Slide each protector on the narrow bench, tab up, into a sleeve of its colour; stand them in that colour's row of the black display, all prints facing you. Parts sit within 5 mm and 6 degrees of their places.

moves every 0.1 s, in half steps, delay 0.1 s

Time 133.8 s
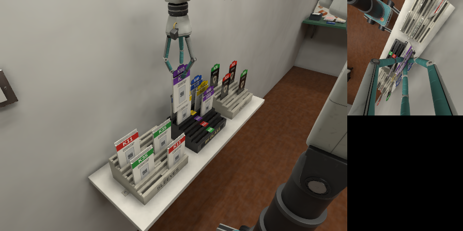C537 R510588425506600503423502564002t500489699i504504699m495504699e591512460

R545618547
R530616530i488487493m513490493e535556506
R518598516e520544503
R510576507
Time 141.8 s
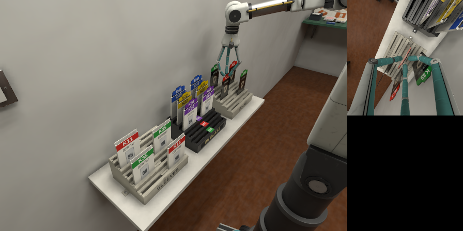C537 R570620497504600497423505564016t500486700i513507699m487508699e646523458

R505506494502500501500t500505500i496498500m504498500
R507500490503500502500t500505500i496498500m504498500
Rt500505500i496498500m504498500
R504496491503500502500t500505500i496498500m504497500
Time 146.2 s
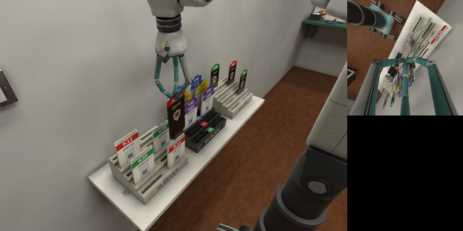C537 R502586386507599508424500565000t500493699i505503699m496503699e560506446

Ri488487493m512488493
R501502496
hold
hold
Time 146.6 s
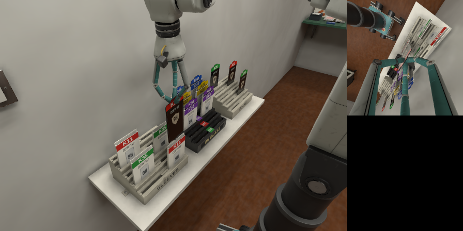C537 R502587385507599508424500565000t500493699i505503699m496503699e560507446

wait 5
R501502496501500498500
R504506495500500497500
R504510495498500496500
R502512497i489487493m511488493
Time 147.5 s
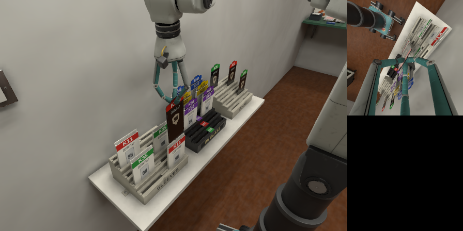C537 R502588385508599508424501565000t500493699i505503699m496503699e559508445

R498510499
R494510501
R493508502
R493510502
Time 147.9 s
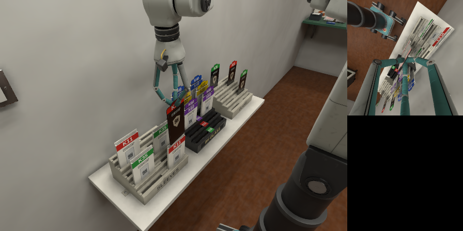C537 R501590386509599507424502564000t500493699i505502698m496502699e559509445

R494510501
R495512496
R496512492
R494512491m510488494
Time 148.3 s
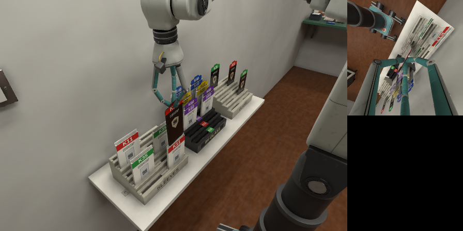C537 R501592386509599507424502565000t500493699i505502698m496502699e558510445

R496510492
R498510493
R499508494i484491493m516491493
R499506494
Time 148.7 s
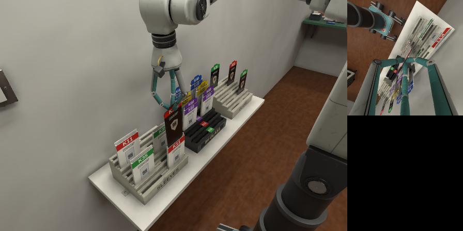C537 R500594385509599507424502564000t500493699i504503698m496503699e558511445

hold
hold
hold
R509510504498500503500
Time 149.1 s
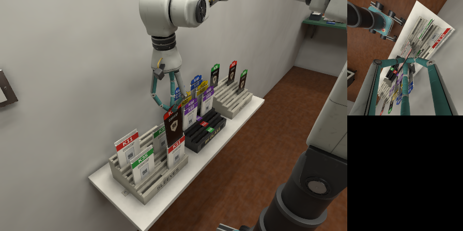C537 R500595385509599507424502564000t500494699i504504699m496504699e557512445

R518526513492502507500
R524548521488502509500
R525566524487500510500
R520590517491500508500
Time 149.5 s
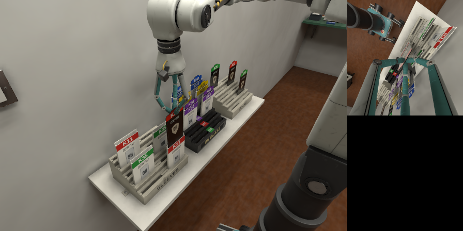C537 R502601388505600502424502565000t500494699i504504699m496504699e564517449

R511610508494500505500i485489492m515489492e528568513
R504620501e510570500
R501616496e501562496
R499594494e499552494
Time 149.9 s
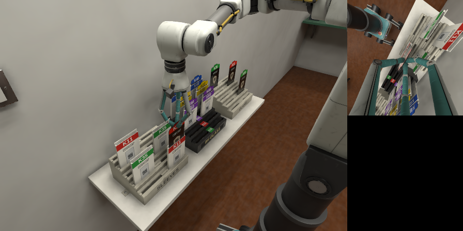C537 R504621389503600499424503565000t500494699i504503699m496503699e567528450

R501568496t500510496i489491494m511492494e501540496
R501540498t500504499i496497499m504497499
R501520498t500499500i501500500m499500500
Rt500499500i501501500m499501500
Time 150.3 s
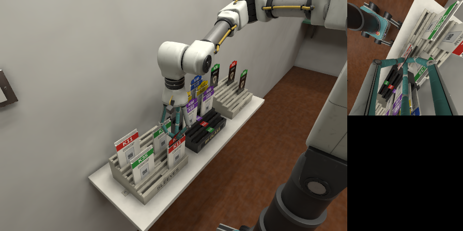C537 R504628389503600499424503565002t500492700i506504699m495504699e567533450

R500502497t500499500i501501500m499501500
R500500497t500498500i502501500m498501500
Rt500495500i505502500m495502500
Rt500492500i508503500m492504500
hold
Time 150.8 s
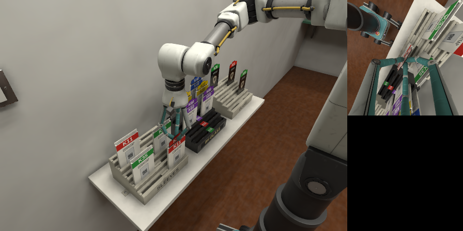C537 R504629389503600499424503565014t500486700i511507699m489507699e567533450

hold
R500498497503500502500
R501502498504498505500
R501514498
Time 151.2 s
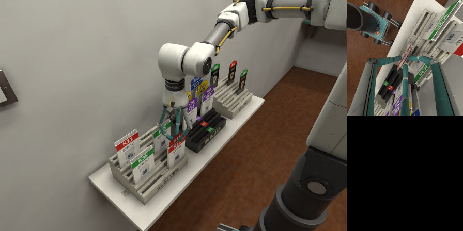C537 R504629389502600499424502565021t500483700i514508699m486509699e567533450

R501526498
R500534497
R500532497t500504500i498499500m502498500
R501524496t500506500i496498500m504497500
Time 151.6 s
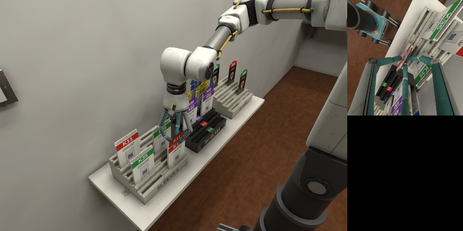C537 R503633389500600500423500564021t500483700i514508699m486509699e567536449

R502514497t500506500
Rt500506500i496498500m504497500
R500502497t500501499i496498500m504497500
Rt500500499i496497500m499500500
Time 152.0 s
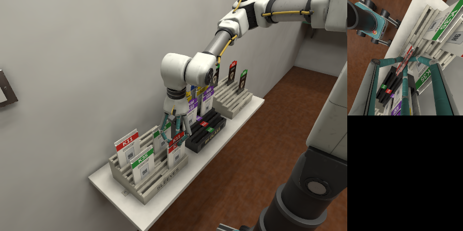C537 R504636389500600500423500564010t500489700i509507700m490506700e567537449

Ri496497500m499500500
Ri496497500
Ri496496500
Ri499498499m501499499
Rt500506498i493494496m508495497
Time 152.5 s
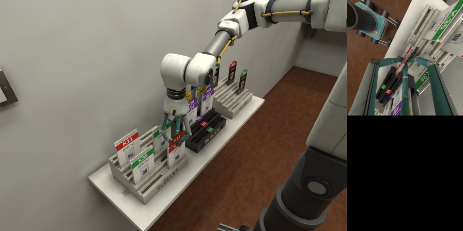C537 R503636389500600500423500564008t500488700i506505700m490506700e567538449

R501492498t500511496i487491493m514492494
R501480498t500515495i484489492m516491493
R500466497t500514495m512492495
R500456497m513491494
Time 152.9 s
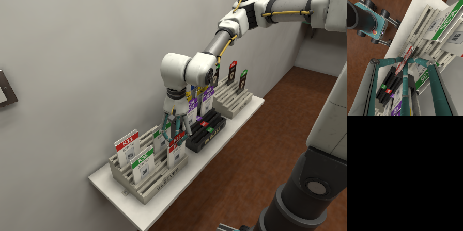C537 R504634389500600500423500564003t500489699i503504699m495504698e567536449

R500444497i486489493
R500432497e504460508
R501416498e504444511
R503394502
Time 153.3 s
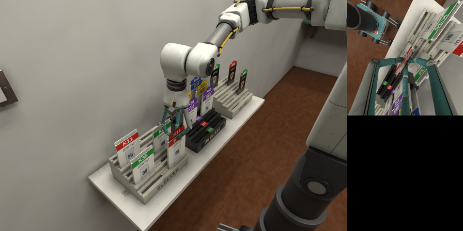C537 R503626389500600500423500564002t500489699i503504699m495504698e568531451

R517396520501500498500
R539418554502500497500
R561450586
R573476605502500494500
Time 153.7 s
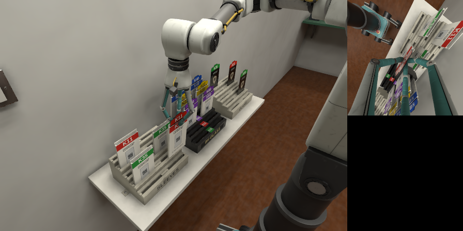C537 R507611394500600501423500564002t500489699i503504699m495504698e575522455

R576492615
R576502615502500494500i487488493e618490533
R576508615504500495500e620492527
R577508613505500494500e613494520
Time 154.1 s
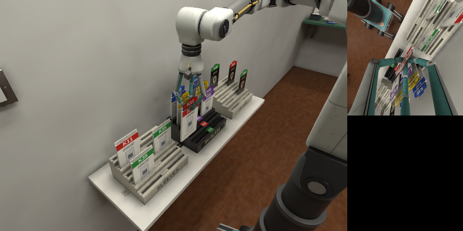C537 R519610413503600501423501564002t500489699i503504699m495504698e594520461

R577510613e616496515
R577512613504500495500e616500509
R579514615e610502503
R579516615502500497500e611502499
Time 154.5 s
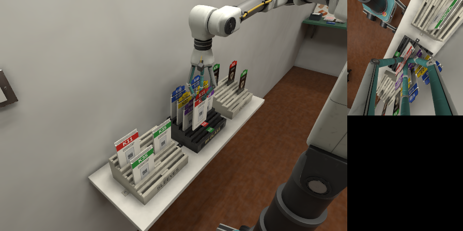C537 R533612434505600503423502564002t500489699i504504699m495504698e613520463

R575518607502500497500e596502495
R566522595
R553524575
R537526550
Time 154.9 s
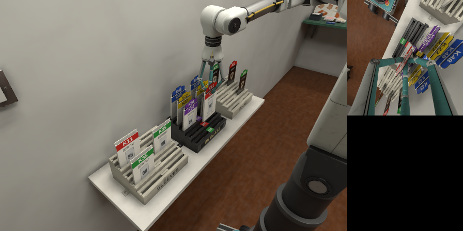C537 R543615449506600503423503564002t500489699i504504699m495504698e627520463

R523522530
R512514511
R503506502
hold
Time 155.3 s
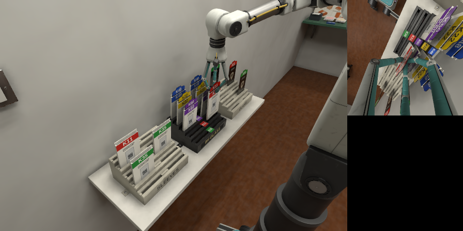C537 R547619454507600504423503564002t500489699i504504699m495504698e630522462

Ri488488494m513491494
hold
hold
R501502496
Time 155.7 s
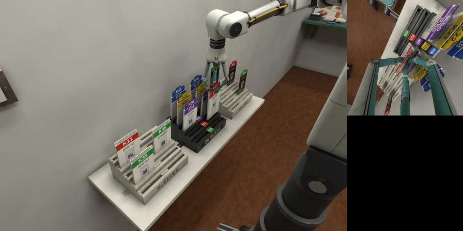C537 R547619455507600504423503564002t500489699i504504699m495504698e629522462

R499506494500498500500
R499510494
R498510496
R498510496
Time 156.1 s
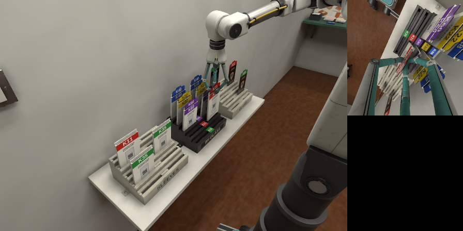C537 R547621454507600504423503564002t500489699i504504699m495504698e629522462

R498508493
R496510492
R496510492
R498510496
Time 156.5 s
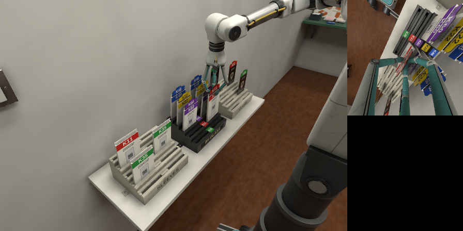C537 R546623454507600504423503564002t500489699i504504699m495504698e628523462

R501510498499500502500
R503510500
R504510501498500503500
R506508502498500503500
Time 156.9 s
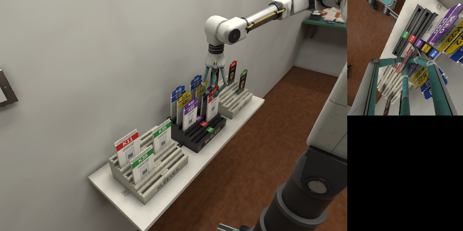C537 R546625454506600503423503564002t500489699i504504699m495504698e628524462

R505508504498500503500i488487493m513490493
R505508504498500503500
R505510504496500502500
R506510502496500502500i485490492m512492494
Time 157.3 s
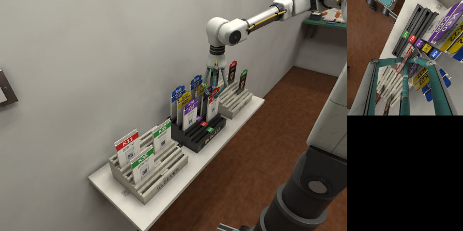C537 R547626455504600502423502564002t500489699i504503699m495504697e630525462

R508510503498500503500
R506510502498500503500
R504510501
R503510500499500502500
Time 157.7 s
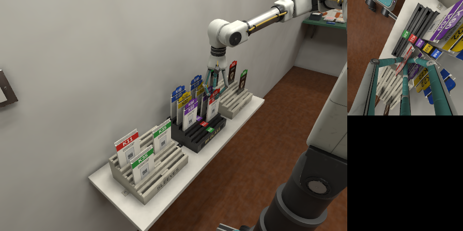C537 R548629455503600499423503564002t500489699i503504698m495504698e632525461

R502510497500500503500
R502512497
R504512495500500503500t500510497i489492495m510494496
R502508497t500503499i496497499m503498499
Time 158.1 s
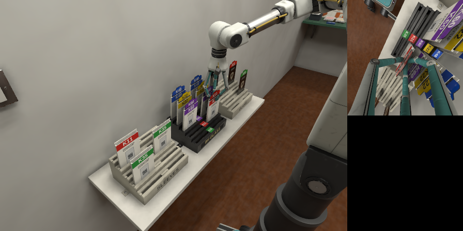C537 R548631455502600499423502563002t500489699i503504698m495504698e633526461

R502504497t500499500i501500500m499500500
Rt500499500i501500500m499500500
Rt500499500i502501500m499501500
R500498497t500498500m498501500
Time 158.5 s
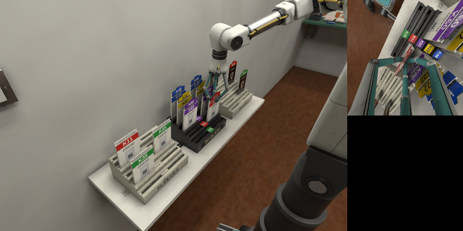C537 R548632455501600499423501564007t500487699i505505699m493505698e633527461

Rt500495500i506503500m495502500
Ri508503500m494502501
R500498497t500498500m495502501
Rt500501500i504501500
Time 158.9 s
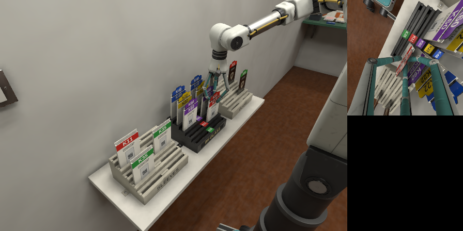C537 R548632455501600499423501564019t500482699i513508699m487508699e633527461

R500492497t500501500
R500476497m499501500
R500450497e514480498
R500418497e521464498
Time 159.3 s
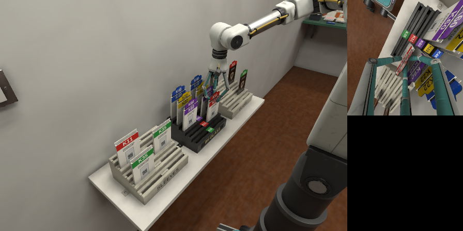C537 R548629455501600499423501564021t500483699i514509699m486509699e634526461

R505396506
R516388525
R529394552498500499500
R543416580
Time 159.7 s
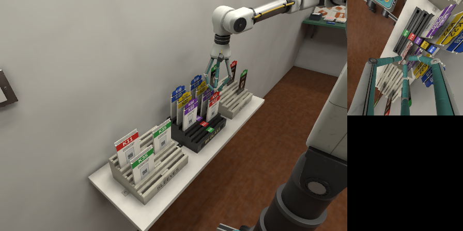C537 R550613459501600500423501564021t500483699i514509699m486509699e639520460

R551442601
R557464613
R560476620500500497500e533494490
R563486620498502496500e524494491
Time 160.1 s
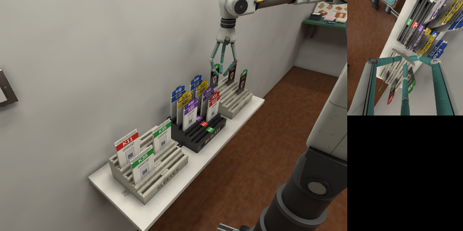C537 R558605477501600498423502564021t500483699i514509699m486509699e646518458

R563492623e514494495
R564496621e507500498
R563498623
R564498621501500498500
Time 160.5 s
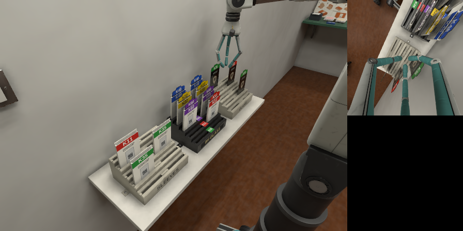C537 R568605497503600497423504564021t500483699i514509699m486509699e648517457

R563500620
R561502621501500498500
R559506615e465500514
R555510604
